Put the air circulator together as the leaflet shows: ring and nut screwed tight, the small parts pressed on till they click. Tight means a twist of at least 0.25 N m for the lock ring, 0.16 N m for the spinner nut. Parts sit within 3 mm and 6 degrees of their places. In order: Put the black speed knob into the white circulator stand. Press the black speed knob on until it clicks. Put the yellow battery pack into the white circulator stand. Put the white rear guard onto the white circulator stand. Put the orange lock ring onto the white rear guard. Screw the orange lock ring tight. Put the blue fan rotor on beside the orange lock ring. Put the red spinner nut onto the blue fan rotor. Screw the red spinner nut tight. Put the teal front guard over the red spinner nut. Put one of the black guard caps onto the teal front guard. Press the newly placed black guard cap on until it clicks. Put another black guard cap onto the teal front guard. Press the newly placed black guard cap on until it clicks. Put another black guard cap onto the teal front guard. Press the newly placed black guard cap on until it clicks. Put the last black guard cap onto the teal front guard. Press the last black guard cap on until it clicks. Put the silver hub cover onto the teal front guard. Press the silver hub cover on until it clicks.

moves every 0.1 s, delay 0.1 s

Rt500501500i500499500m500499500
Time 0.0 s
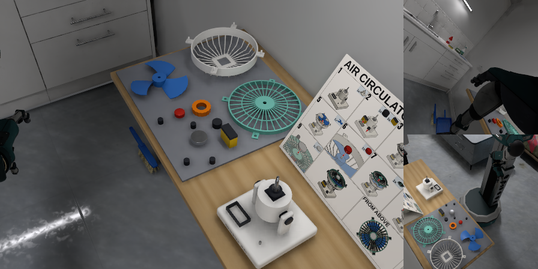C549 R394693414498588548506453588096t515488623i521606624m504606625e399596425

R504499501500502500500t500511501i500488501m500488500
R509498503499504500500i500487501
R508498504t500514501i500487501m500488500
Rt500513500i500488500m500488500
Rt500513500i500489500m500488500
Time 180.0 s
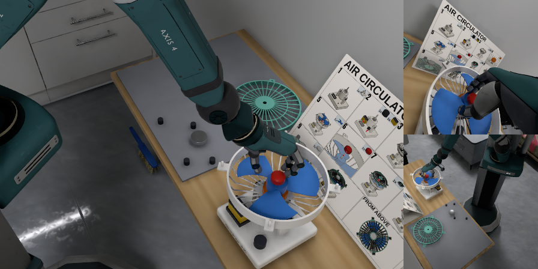C549 R535685389501600500600499499042t516520624i521574625m505579626e460557386

R501501475500505501500m499494499
R510501484i500497500
R521501496i500496500m500499500
R518501507500498500500m500501500
R508500514500497500500m500501500
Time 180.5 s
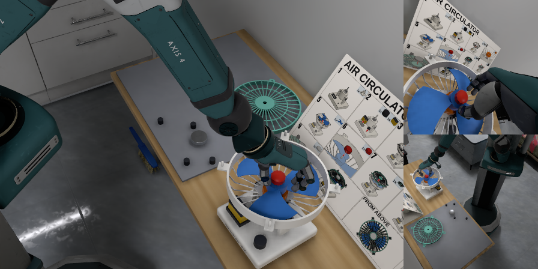C549 R539686381500600500600500493040t516519624i521574626m504574625e462559383

R501499517500496499500
R499500518500497499500t503505500i500501500
R489500516500497500500t503506500
R479499510t502505500
R481499496500501500500t500501500
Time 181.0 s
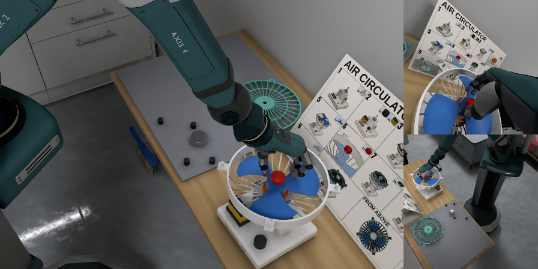C549 R538686390500600500600500500040t515519625i521574626m504575625e462559386

R492499484500504500500
R498501476500505501500t499499500
R499501476499504501500m500494499
R504500494496495500500
R510501511492486500500i499495499m500499500
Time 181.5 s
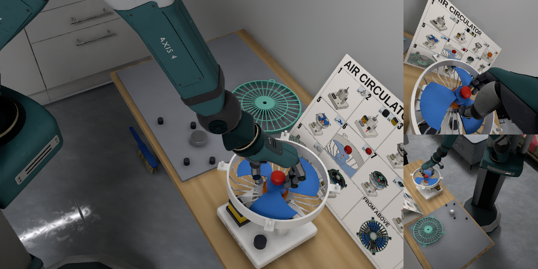C549 R535685382500600499600500495041t515520625i522578626m504575625e460557383

R509501513489483499500i499495499
R503500507489483498500i500498500
R499500503489484498500i500500501
R498500502490486498500i500501500
R499500502493491498500i500501500
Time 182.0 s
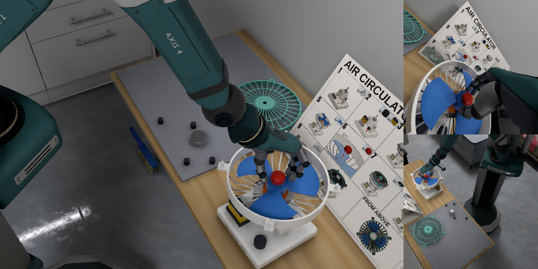C549 R537686386505598480597500525039t515520625i521574626m504574625e461558386

R500500501
R500500500500500500500
hold
hold
R500500500501502501500t500506500i500494500m500494500
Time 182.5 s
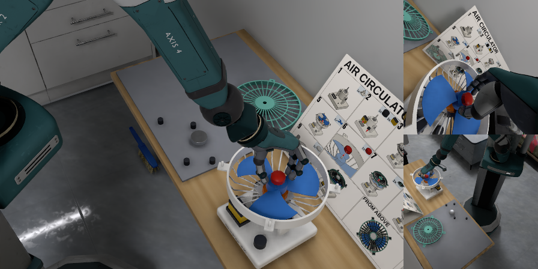C549 R537686386507597477595500530039t515520625i521574626m504574625e461558386

R500500499502503501500t500504500i500497500m500499500
R500500499502503500500t501517497i500489498m500495499
R500500500501501500500t500505500i500494500m500495500
R500500500t500503500m500495500
Rt500496500i500502500m500496500
